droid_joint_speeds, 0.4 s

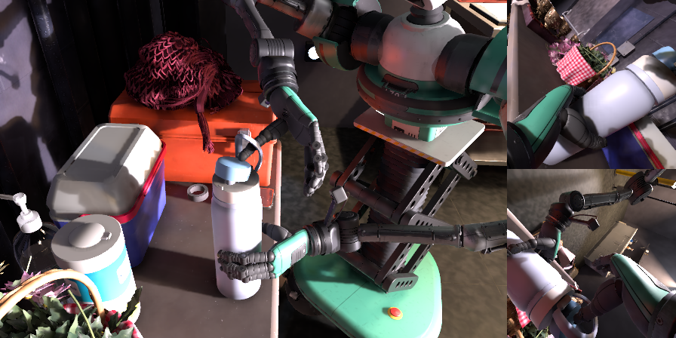R joints 131 32 -113 103 -74 22 98, 582 66 286, 85 30 -44, -46 82 -33, 96, tips 15 -12 123, 21 106 124, 4 107 126, -12 107 122, -28 103 103. L joints 64 40 -84 98 131 39 22, 629 12 123, 50 -86 0, -86 -50 0, 79, tips 16 1 124, 22 -93 126, 5 -93 126, -12 -94 121, -27 -95 107. Torso joints 179. Camera 956 438 661, -54 -62 -58, -75 66 0

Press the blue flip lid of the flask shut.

[-0.21, -0.11, 0.14, -0.31, 0.15, 0.10, -0.29, 0.00, 0.000, 0.000, 0.000, 0.000, 0.000, 0.000, 0.000, 0.000, 0.000, 0.000, 0.000, 0.000, 0.000, 0.000, 0.000, 0.00, 0.00, 0.00, 0.00, 0.00, 0.00, 0.00, 0.33, 0.002, 0.000, 0.000, 0.000, 0.000, 0.000, 0.000, 0.000, 0.000, 0.000, 0.000, 0.000, 0.001, -0.003, -0.003, 0.000]
